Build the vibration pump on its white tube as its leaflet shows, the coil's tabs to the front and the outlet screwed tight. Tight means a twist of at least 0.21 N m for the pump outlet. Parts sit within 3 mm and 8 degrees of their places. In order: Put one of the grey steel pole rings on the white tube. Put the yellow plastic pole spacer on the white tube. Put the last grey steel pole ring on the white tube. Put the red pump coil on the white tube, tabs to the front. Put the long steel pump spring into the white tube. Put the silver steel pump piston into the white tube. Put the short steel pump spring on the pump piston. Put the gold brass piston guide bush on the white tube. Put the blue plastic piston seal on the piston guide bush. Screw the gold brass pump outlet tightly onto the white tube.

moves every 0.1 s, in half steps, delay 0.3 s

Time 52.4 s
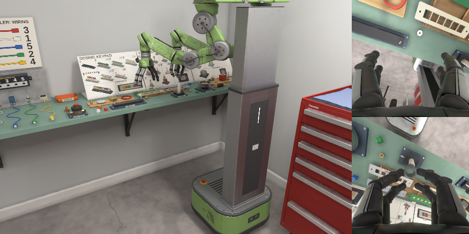C522 R502602694500600500445500416024t518480647i518520647m482517646r482482646e574564684 L455603657500600500567500574126t518574647i518426647m482426647r482574647e523566633

hold
hold
R502500496
R501510498
R499520497
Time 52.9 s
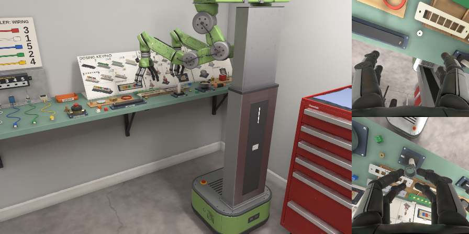C522 R502602695500600500445500417024t518480647i518520647m482517646r482482646e574564685 L455603657500600499567500574126t518574647i518426647m482426647r482574647e523566633

R499522497e496510498
R499516497e499504497
R501510498e499502497
Re498500499
hold
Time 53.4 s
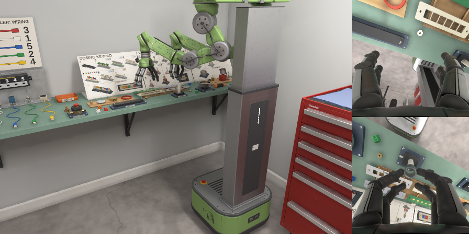C522 R501605694500600500445500417024t518480647i518520647m482517646r482482646e574566684 L455603657500600499567500574126t518574647i518426647m482426647r482574647e523566633

hold
hold
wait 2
R505498498
hold
hold
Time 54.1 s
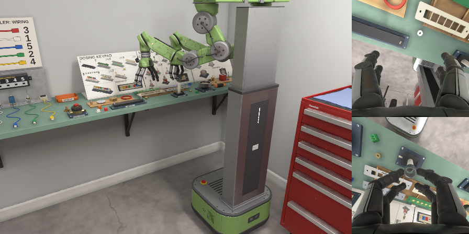C522 R501607694500600500445500417024t518480647i518520647m482517646r482482646e574566684 L455603657500600499567500574126t518574647i518426647m482426647r482574647e523566633

hold
hold
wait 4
R502504501
R502510501
R502512501
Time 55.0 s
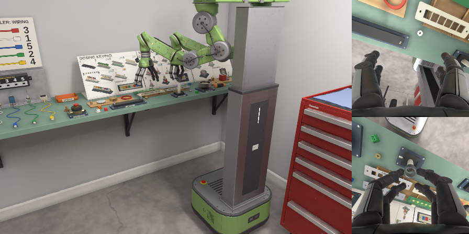C522 R501607694500600500445500417024t518480647i518520647m482517646r482482646e575566684 L455603657500600499567500574126t518574647i518426647m482426647r482574647e523566633

R502516501
R503524499
R503534499
R503542499
R503548499
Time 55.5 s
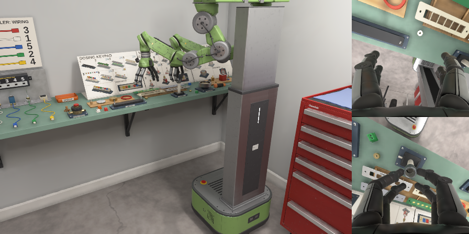C522 R501612694500600500445500417024t518480647i518520647m482517646r482482646e575568684 L455603657500600499567500574126t518574647i518426647m482426647r482574647e523566633

R503546499
R503542499
R503530499t500503499
R504520500t500502500
Rt500501500i500499500
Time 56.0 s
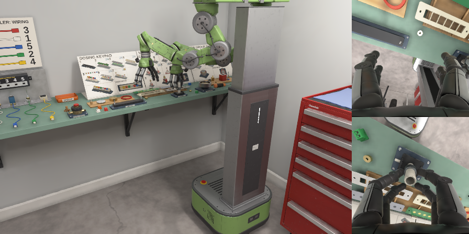C522 R501624694500600500445500416024t518480647i518520647m482517646r482482646e576574684 L455603657500600499567500574126t518574647i518426647m482426647r482574647e523566633

R503502499t500499500i500501500
Rt500498500m500502500r500498500
Rt500498500i500502500m500503500r500497500
Rt500497500i500503500m500504500r500496500
Rm500505500r500496500
hold
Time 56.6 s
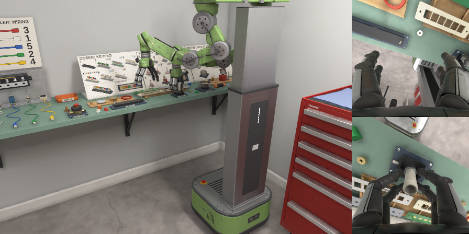C522 R501627694500600500445500417026t518479647i518521647m482517646r482482646e577576684 L455603657500600499567500574126t518574647i518426647m482426647r482574647e523566633

Rm500503500r500498500
hold
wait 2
R503478499
R503454499
R503432499
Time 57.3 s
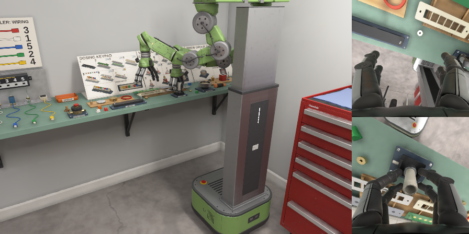C522 R501627694500600500445500417032t518476647i518524647m482523646r482477646e577576684 L455603657500600499567500574126t518574647i518426647m482426647r482574647e523566633

R505420503
R518430526500504500500
R533450556500508500500
R551474591499514497500
R564492616499518497500
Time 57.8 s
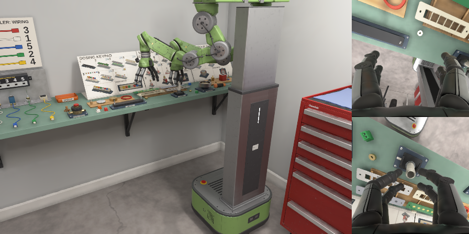C522 R501612695499600500445500417032t518476647i518524647m482524646r482477646e576569685 L455603657500600499567500574126t518574647i518426647m482426647r482574647e523566633

R572500627501518498500
R572500627501518498500
R572498627500518500500e530490546 Le500502500
R572500627501518498500
R571500625503518499500
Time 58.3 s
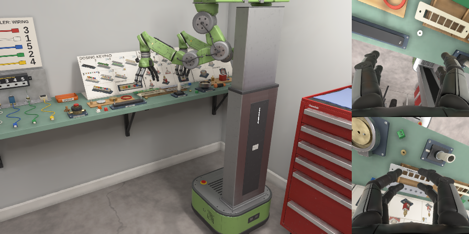C522 R514607720500600500435500424032t518476647i518524647m482524646r482477646e583568694 L455603657500600500567500574126t518574647i518426647m482426647r482574647e523566633

R573502626503520499500
R576500625503520499500
R580502621500518500500
R587504617500520500500
R591506613503520499500
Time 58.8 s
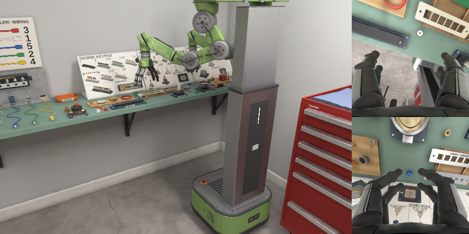C522 R535607758500600500421500438032t518476647i518524647m482524646r482477646e591566710 L455603657500600500567500574126t518574647i518426647m482426647r482574647e523566633

R600508606503520499500
R607512596503520499500
R617518579503522499500
R626522561503522499500
R633528540502520501500
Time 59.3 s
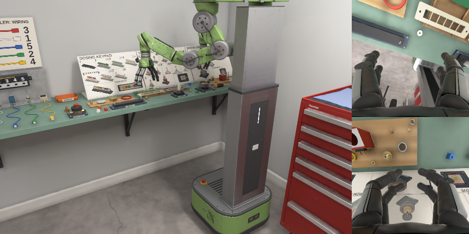C522 R556609786500600499412499452032t518476647i518524647m482524646r482477646e596564723 L455603657500600500567500574126t518574647i518426647m482426647r482574647e523566633

R628534524502518501500
R604542513501514498500
R577546509501510498500
R543542505501506498500
R517532502
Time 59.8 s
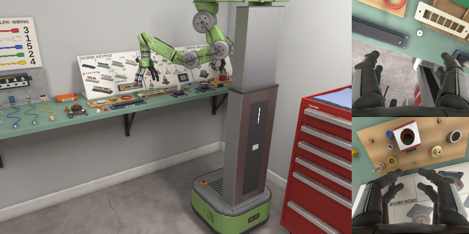C522 R589616802499600500405499469032t518476647i518524647m482524646r482477646e610568729 L455603657500600500567500574126t518574647i518426647m482426647r482574647e523566633

R504516500
R501504498
hold
hold
hold
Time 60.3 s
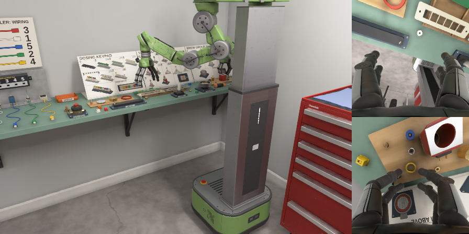C522 R600626804500600500403500474032t518476647i518524647m482524646r482477646e615572728 L455603657500600499567500574126t518574647i518426647m482426647r482574647e523566633

hold
R499498497
hold
hold
hold
hold
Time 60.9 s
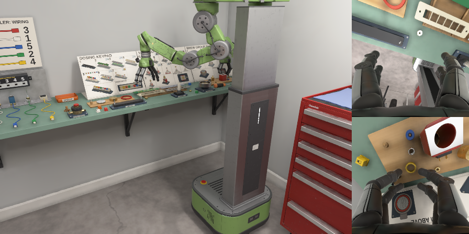C522 R600626804500600500403500474032t518476647i518524647m482524646r482477646e615572728 L455603657500600499567500574126t518574647i518426647m482426647r482574647e523566633

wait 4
R500506496
R500514496
R499520497
R499520497
R501516498
R501510498t500504499i500496499m500498500r500502500
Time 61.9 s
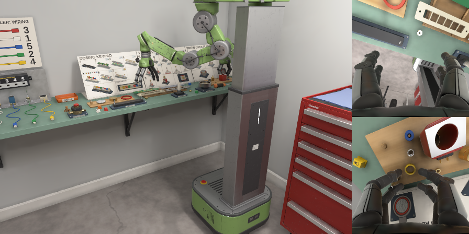C522 R600628803500600500403500474032t518476647i518524647m482524646r482477646e615573728 L455603657500600499567500574126t518574647i518426647m482426647r482574647e523566633

Rt500506499i500494499m500496500r500504500
Rt500505500i500495500
Rt500501500i500498500m500498500r500502500
Rt500504499i500493498m500494498r500506498
Rt500505498i500492497m500493498r500507498
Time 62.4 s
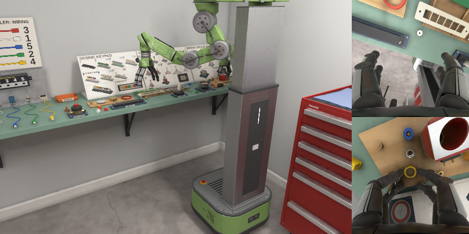C522 R600631803500600500403500474025t518480646i518521646m482521646r482479646e615574727 L455603657500600499567500574126t518574647i518426647m482426647r482574647e523566633

R501498498t500507498i500491497m500493498r500507498
R501488498
R501474498
R501448498
R496424498m500499500
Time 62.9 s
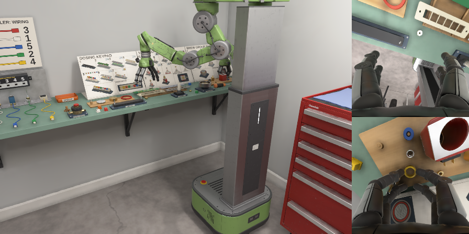C522 R600631803500600500403500474022t518481646i518519646m482514644r482486644e615574727 L455603657500600499567500574126t518574647i518426647m482426647r482574647e523566633

R472410494500496500500
R438410489500492500500
R400432483498486499500
R375458476498482499500t500505498i500493498m500501500
R366476462500480500500r500499500
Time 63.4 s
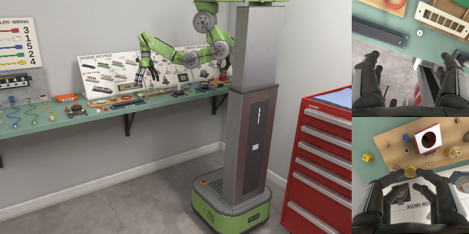C522 R593611802500600501404500471022t518481646i518519646m482512644r482488644e612567729 L455603657500600499567500574126t518574647i518426647m482426647r482574647e523566633

R372484447499480502500i500494499m500502501r500499501
R384488424499480502500i500493498m500501500
R395490407499480502500i500492498m500499500r500501500
R407494395499480502500t500505498i500491497
R414496390499480502500
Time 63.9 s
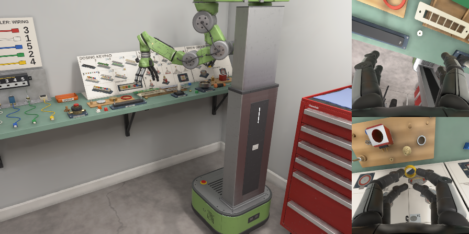C522 R559605790500600500411500454022t518481646i518520647m482513645r482487645e597563725 L455603657500600499567500574126t518574647i518426647m482426647r482574647e523566633

R419498384500480500500
R423498381500482500500
R428498380497482501500
R432498377497482501500
R435500376497482501500
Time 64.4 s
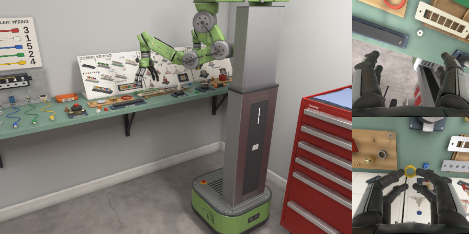C522 R537604762500600501420501440022t518481646i518519646m482512644r482488644e591565713 L455603657500600499567500574126t518574647i518426647m482426647r482574647e523566633

R436500375497482501500
R438500376499482502500
R438498376499482502500
R438498378497482501500
R439500385497484501500
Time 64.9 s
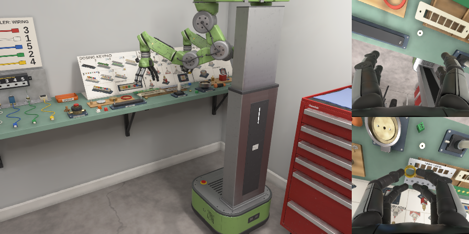C522 R519604729500600501431501428022t518481646i518519646m482512644r482488644e585567698 L455603657500600499567500574126t518574647i518426647m482426647r482574647e523566633

R450506403499486502500
R462512423499490502500
R479520455499494502500
R493522480499496502500
R500514496
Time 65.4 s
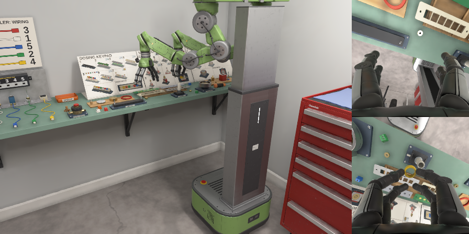C522 R503605698501600501443501418022t518481646i518519646m482512644r482488644e575567687 L455603657500600499567500574126t518574647i518426647m482426647r482574647e523566633

R503504499
hold
hold
hold
hold
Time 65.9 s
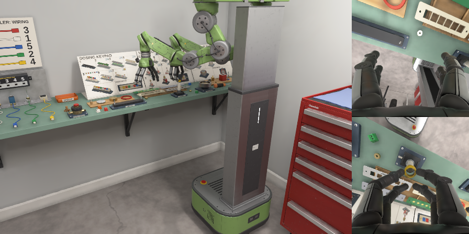C522 R501609694500600500445500417022t518481646i518519646m482512644r482488644e573570684 L455603657500600499567500574126t518574647i518426647m482426647r482574647e523566633

hold
R504498502
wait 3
R504504497
R504510497
R504514497
R503518499
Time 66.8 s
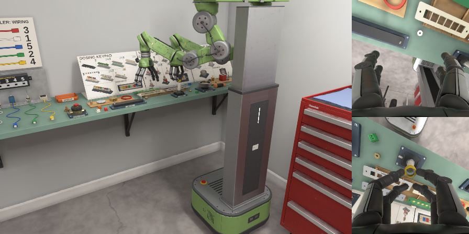C522 R501609694500600500445500417022t518481646i518519646m482512644r482488644e574570684 L455603657500600499567500574126t518574647i518426647m482426647r482574647e523566633

R503526499
R503536499
R503542499
R504540500
R504530500
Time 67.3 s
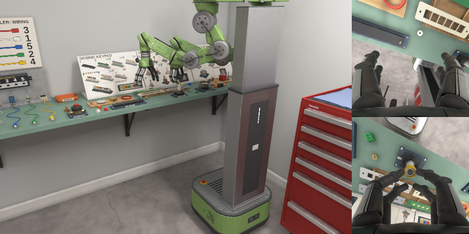C522 R501614694500600500445500417022t518481646i518519646m482512644r482488644e574573684 L455603657500600499567500574126t518574647i518426647m482426647r482574647e523566633

R503518499t500504499i500494498
R503508499t500501500i500498500
Rt500499500i500501500m500501500r500499500
Rt500499500m500502500r500498500
Rt500498500i500502500m500503500r500497500
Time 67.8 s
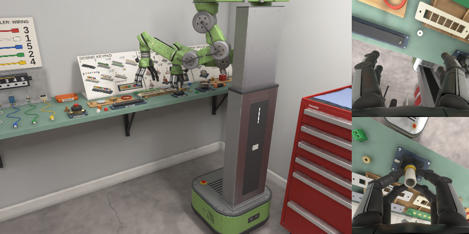C522 R501623694500600500445500417022t518481646i518519646m482512644r482488644e576577684 L455603657500600499567500574126t518574647i518426647m482426647r482574647e523566633

Rt500498500i500502500m500503500r500497500
Rt500497500i500504500m500504500r500496500
Ri500503500m500507501r500493501
Rm500507502r500493502
Rt500499500m500506502r500494502
Rm500504501r500496501
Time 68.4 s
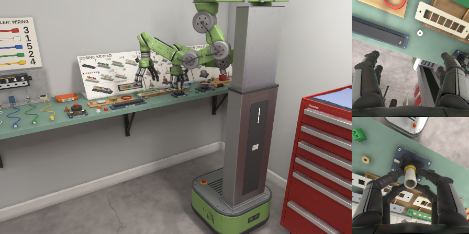C522 R501623694500600500445500417029t518478646i518522647m482515644r482484644e576577684 L455603657500600499567500574126t518574647i518426647m482426647r482574647e523566633

hold
Rm500502500
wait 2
R503478499
R503454499
R504430502
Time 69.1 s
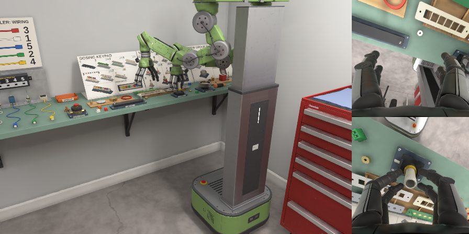C522 R501623694500600500445500417032t518476646i518524647m482524646r482476646e576577684 L455603657500600499567500574126t518574647i518426647m482426647r482574647e523566633

R508422511500498500500t500499500i500501500m500501500r500499500
R525444547500494500500
R544474587500490500500
R555492609499486497500
R556498616499484497500
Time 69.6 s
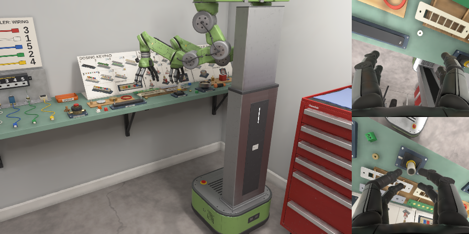C522 R501610695499600500445500416033t518476646i518524647m482524646r482476646e575572685 L455603657500600499567500574126t518574647i518426647m482426647r482574647e523566633

R556500616501484498500
R556500614503486499500
R559500614503486499500
R561500615500484500500
R566502610500484500500
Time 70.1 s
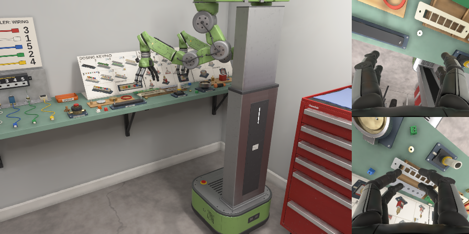C522 R515607727500600500457500409034t518475646i518525647m482525646r482475646e583569698 L455603657500600499567500574126t518574647i518426647m482426647r482574647e523566633

R572506607503484499500
R578512599503484499500
R589516589502482501500
R601524566502482501500
R609536543501484498500
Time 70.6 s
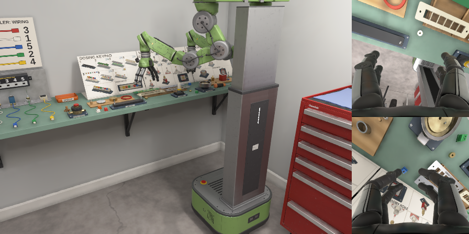C522 R530608754500600500470499405034t518475646i518525647m482525646r482475646e588567708 L455603657500600500567500574126t518574647i518426647m482426647r482574647e523566633

R597546527501488498500
R574552515501490498500
R544546508
R519534503
R504518500502498501500
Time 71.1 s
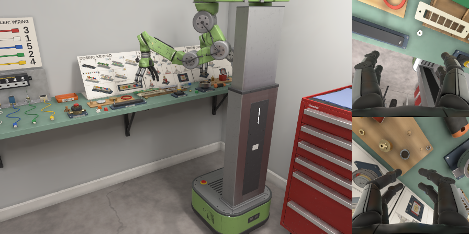C522 R556616771499600499485499401034t518475646i518525647m482525646r482475646e601572711 L455603657500600500567500574126t518574647i518426647m482426647r482574647e523566633

hold
R502498496500500500500
hold
L503498499
hold
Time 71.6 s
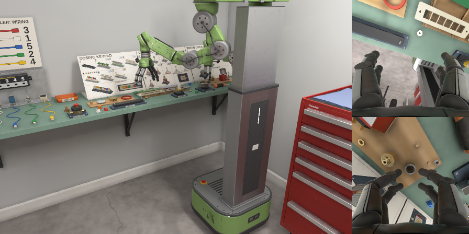C522 R562624772500600500488500401034t518475646i518525647m482525646r482475646e604576709 L455603657500600499567500574126t518574647i518426647m482426647r482574647e523566633

hold
hold
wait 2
R502506501
R500514500
R500518500
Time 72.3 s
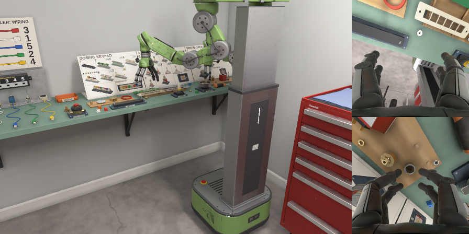C522 R562624772500600500488500401034t518475646i518525647m482525646r482475646e604576709 L455603657500600499567500574126t518574647i518426647m482426647r482574647e523566633

R500520500
R502516501
R503512499t500502500i500497500m500498500r500502500
Rt500505500i500495500m500496500r500504500
Ri500495500r500504500
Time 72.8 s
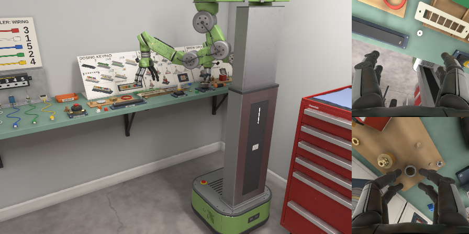C522 R561629773500600500488500401034t518475646i518525647m482525646r482475646e604578709 L455603657500600499567500574126t518574647i518426647m482426647r482574647e523566633

Rt500504500i500496500m500496500r500504500
Ri500496499r500503499
Rt500505498i500491497m500492498r500508498
R501498498t500505498
R501488498t500506498i500491497m500493498r500506498
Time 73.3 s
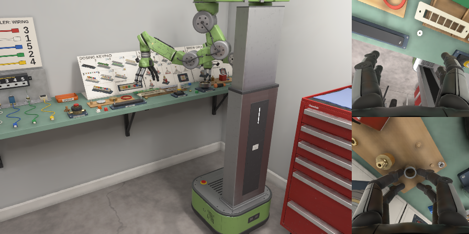C522 R562630773500600500488500401024t518480647i518520647m482520646r482480646e604578709 L455603657500600499567500574126t518574647i518426647m482426647r482574647e523566633

R501474498i500492498
R503446499
R496422498r500501500
R470406502500504500500
R437408503500508500500
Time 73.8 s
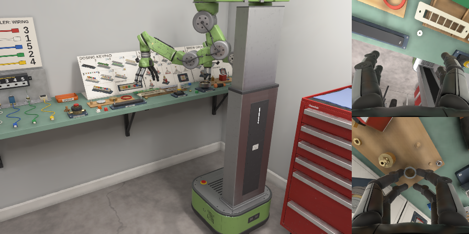C522 R561626772500600500488500401022t518481646i518519646m482513644r482487644e604577709 L455603657500600499567500574126t518574647i518426647m482426647r482574647e523566633

R399430502500512500500
R375458492498516499500
R376476456500520500500
R392484417502520501500t500505499i500493498m500501501r500499501
R415490388501518503500
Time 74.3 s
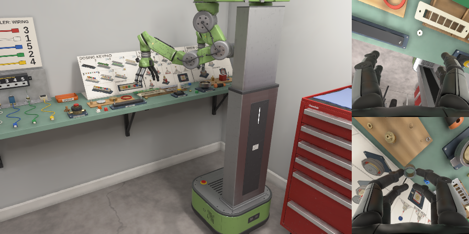C522 R545605773500600500481500402022t518481646i518519646m482512644r482488644e595565715 L455603657500600499567500574126t518574647i518426647m482426647r482574647e523566633

R430492373499518502500
R443496369499518502500t500504499i500495499m500502501r500498501
R449498368499516502500t500503499i500496499m500503501r500497501
R452500365499516502500t500502499i500497499m500504501r500496501
R455500364498516499500i500497499
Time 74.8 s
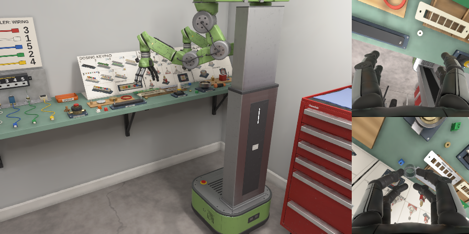C522 R519602747500600501464501407022t518481647i518519646m482513645r482487645e581564708 L455603657500600500567500574126t518574647i518426647m482426647r482574647e523566633

R458500366498514499500i500498499m500503500r500497500
R459500373499514502500i500497499m500501500r500499500
R467506392499512502500t500505499i500493498m500497499r500504499
R475514416497510501500t500506498i500491497m500495498r500506498
R485520449497506501500i500490497m500494498
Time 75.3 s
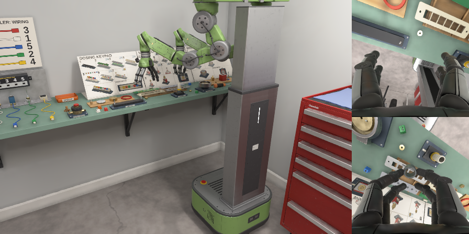C522 R506602710500600501450501413023t518480646i518520647m482518646r482483646e576567692 L455603657500600499567500574126t518574647i518426647m482426647r482574647e523566633

R494522477i500491497m500497499r500503499
R501514494t500505499i500493498m500500501r500500501
Rt500504499m500502501r500498501
Rt500503499i500495499m500503501r500497501
Rt500503499i500496499m500503501r500497501
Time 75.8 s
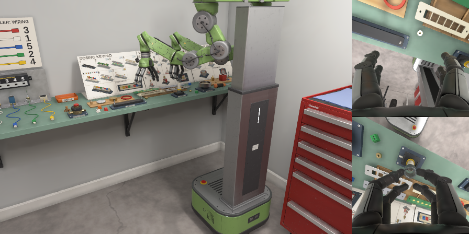C522 R501607694500600500445500417022t518481646i518519646m482513644r482488644e573571685 L455603657500600499567500574126t518574647i518426647m482426647r482574647e523566633

R503500499t500502499i500497499m500503501r500496501
R503506499m500503501
R503510499t500502500
R503516499t500503499i500496499m500500499r500501500
R503522499t500505499i500493498m500496499r500504499e503510499
